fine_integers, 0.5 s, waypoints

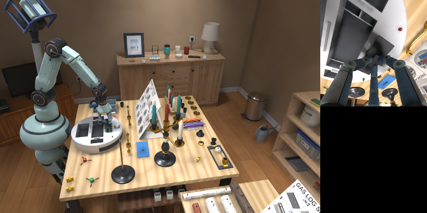R 398 -132 120, 10 0 -99, 99 0 10, 16, tips 0 -12 147, 14 12 148, -14 10 148. Base. Camera 499 -1490 1080, 16 83 -53, 98 -18 2
39794,-13229,12047,21698,21690,1094,1589,0,-1201,14749,1351,1208,14804,-1448,1018,14813,0,0,0

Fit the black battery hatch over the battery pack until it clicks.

40519,-14587,11468,21608,21644,1097,78,0,83,14107,1129,630,14643,-995,267,14507,16,-5,-1
